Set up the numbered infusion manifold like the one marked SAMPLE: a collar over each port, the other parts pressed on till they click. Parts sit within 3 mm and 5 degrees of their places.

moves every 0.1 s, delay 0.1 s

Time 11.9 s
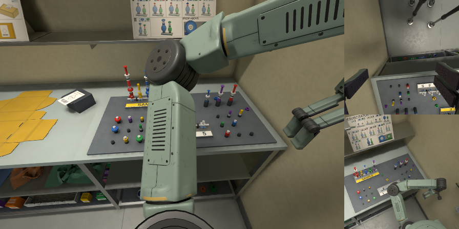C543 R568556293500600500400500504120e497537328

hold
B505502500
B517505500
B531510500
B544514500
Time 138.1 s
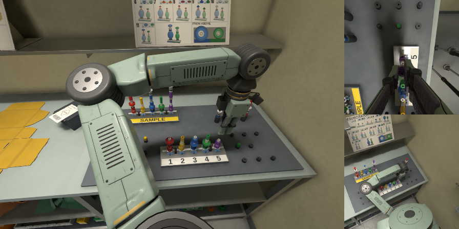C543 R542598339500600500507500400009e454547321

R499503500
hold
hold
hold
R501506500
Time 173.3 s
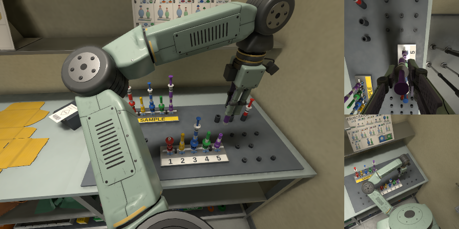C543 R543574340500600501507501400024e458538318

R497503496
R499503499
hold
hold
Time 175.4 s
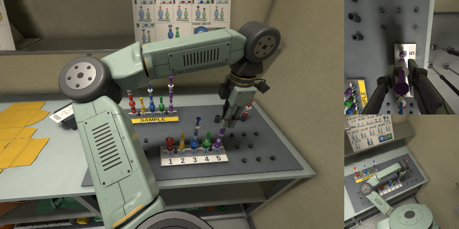C543 R542586338501600502507502400024e455543320

R500498500
hold
hold
hold
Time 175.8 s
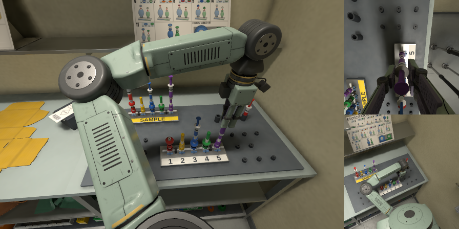C543 R542586338500600502507502400024e455542319

R500499500500500500511
hold
hold
hold
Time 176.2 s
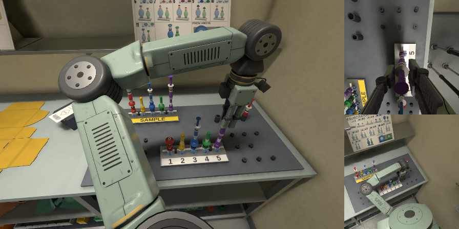C543 R542586338500600502507502400035e455542319

hold
hold
R500494500
R500484500
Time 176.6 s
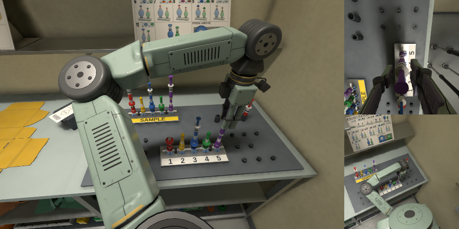C543 R542585338500600501507501400035e455542319

R500475500
R500469500
R503468501
R508471504
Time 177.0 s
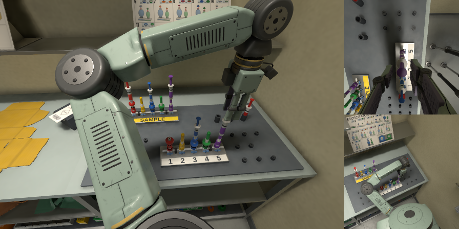C543 R542572338500600502507501400035e458537318

R519480508
R531493514e534496513
R541505518e542511524
R544513520500500500500e544516525
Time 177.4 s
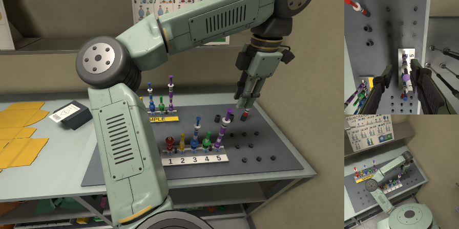C543 R557568345500600501507501400035e472536323

R542518522
R540519525
R538520529
R533521533
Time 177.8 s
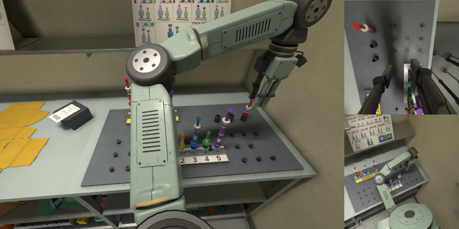C543 R572575354500600500507500400035e490541330

R529521538
R525520542500500499500
R521519543
R518520543
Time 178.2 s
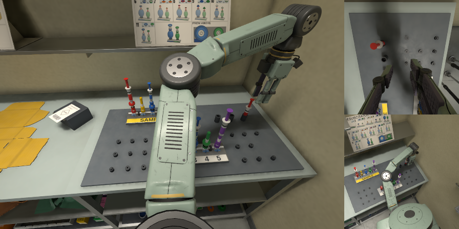C543 R584585373500600499507499400035e506547332

R515519538
R512518531
R509515523
R505512514
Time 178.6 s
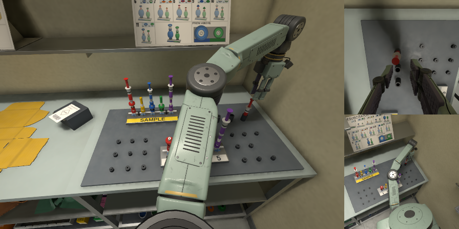C543 R589591385500600499507499400035e520553332

R502509507
R500505502
R500503501
hold
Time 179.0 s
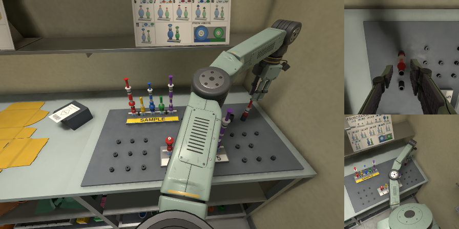C543 R590593386500600500507500400035e521554332

hold
hold
R500513500
R500527500
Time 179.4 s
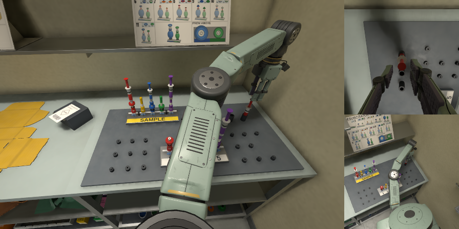C543 R590595386500600500507500400035e520555333

R500534500
R500534500500500500497e491511505
R500525500
R500515500
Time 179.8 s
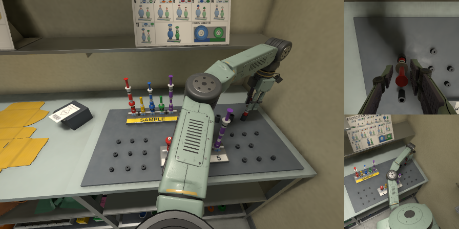C543 R590609386500600500507500400032e516560335

R500507499
R500502500
hold
R500500500500500500482
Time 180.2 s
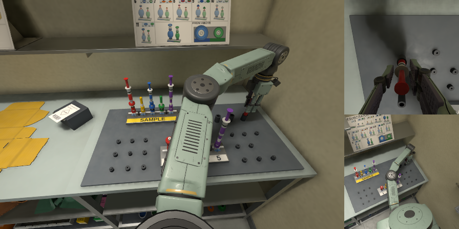C543 R590611386500600500507500400032e516561335

R500500500
hold
hold
hold
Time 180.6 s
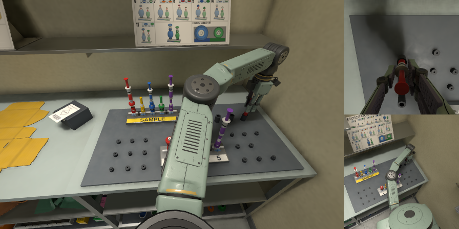C543 R590611386500600500507500400024e516561335

hold
hold
hold
R500498500
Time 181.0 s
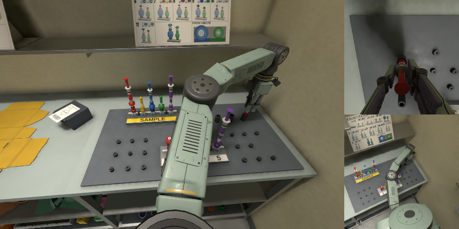C543 R590611386500600500507500400024e516561335

R500491500
R500483500
R500475500
R499470499
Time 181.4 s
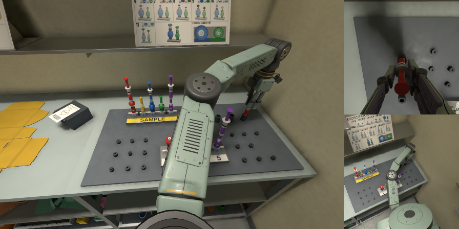C543 R590604386500600500507500400024e517558334

R490470494
R479473488
R466478483
R457481477
